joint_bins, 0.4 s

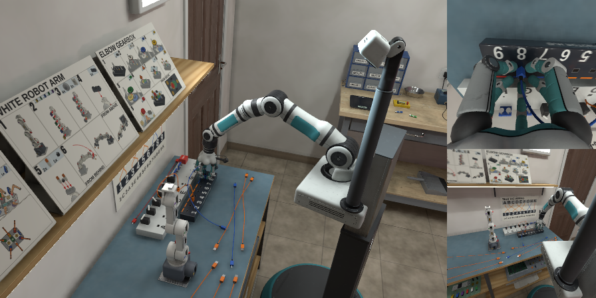R joints -4 61 74 6 41 -57, 722 59 65, 7 7 -99, 55 83 10, 29, tips 0 -26 146, 23 -6 145, 12 17 146, -12 17 146, -23 -7 146. Torso joints 727. Base. Camera -232 1455 1289, 44 -72 -53, -84 -54 5

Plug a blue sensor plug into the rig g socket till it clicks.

128 119 132 127 132 129 75 128 125 128 131 127 129 131 132 128 125 132 128 125 127 128 128 128 128 128
